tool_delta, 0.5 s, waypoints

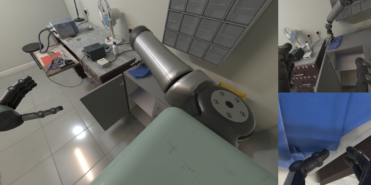R 34 562 797, 3 94 34, -99 0 11, 35, tips 0 1 139, 23 104 128, 0 54 147, -23 49 147. L -364 304 229, 55 8 83, 73 43 -53, 126, tips 0 76 145, 23 -74 147, 0 -74 147, -23 -74 147. Camera 1392, 0 78 63, 100 0 0

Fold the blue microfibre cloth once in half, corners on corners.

R506500518495500501501t500499500i500501499r500500500 L500500500500500500500
